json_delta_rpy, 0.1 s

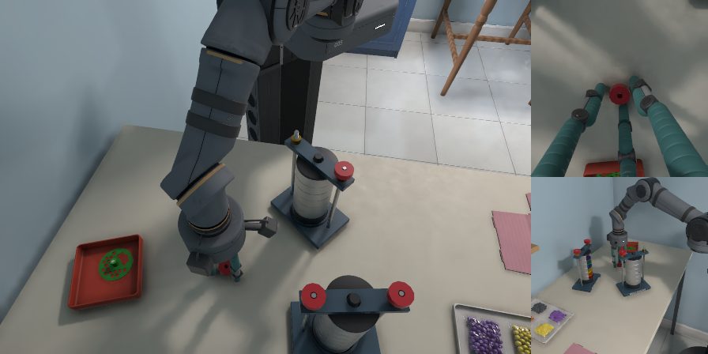R 411 -486 16, 0 0 -100, 97 22 0, 44. Base. Camera 668 -539 657, -50 30 -81, 54 84 -2

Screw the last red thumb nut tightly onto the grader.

{"arm": {"grip": 0.16}}
